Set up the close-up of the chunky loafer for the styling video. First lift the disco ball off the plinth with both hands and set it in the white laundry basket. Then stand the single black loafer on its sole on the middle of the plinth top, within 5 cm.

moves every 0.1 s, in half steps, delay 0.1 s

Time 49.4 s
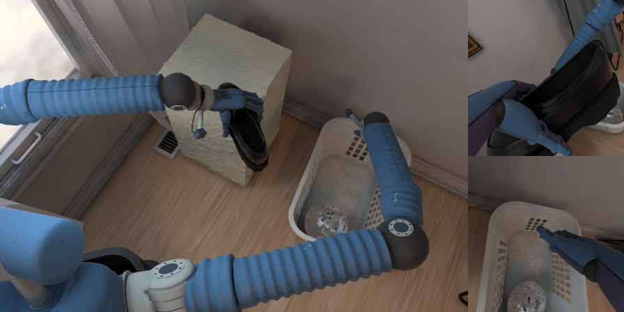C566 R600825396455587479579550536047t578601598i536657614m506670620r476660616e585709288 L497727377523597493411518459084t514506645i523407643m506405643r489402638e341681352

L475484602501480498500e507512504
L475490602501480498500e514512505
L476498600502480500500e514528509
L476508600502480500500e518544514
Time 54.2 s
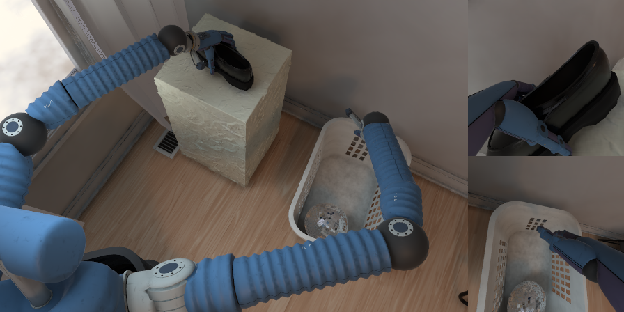C566 R600825396455587479579550536047t578601598i536657614m506670620r476660616e585709288 L481759454526597503432520429084t514506645i522408643m506405643r489403638e354713359

hold
hold
hold
hold
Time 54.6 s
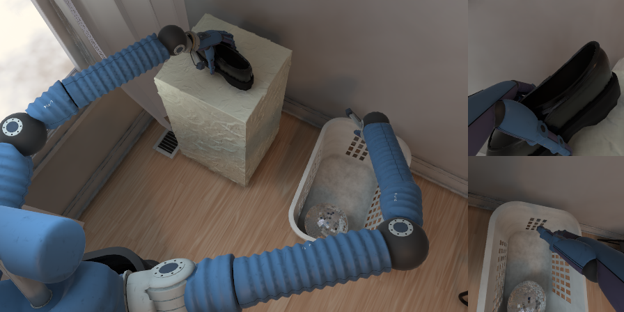C566 R600825396455587479579550536047t578601598i536657614m506670620r476660616e585709288 L481759454526597503432520429084t514506645i522408643m506405643r489402638e354713359

Li500514499m500506499
hold
hold
hold
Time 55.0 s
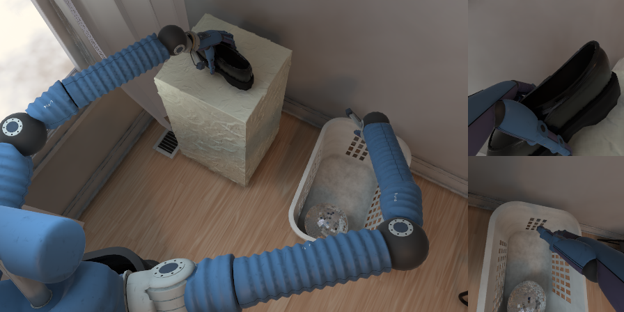C566 R600825396455587479579550536047t578601598i536657614m506670620r476660616e585709288 L481759454526597503432520429084t514506645i523408643m506405643r489402638e354713359

L499496496t501489502i499509500m500504500r500503500
Lt500498501i500502500m500501500r500501500
Lt500501500i500499500m500499500r500499500
Lt499502498
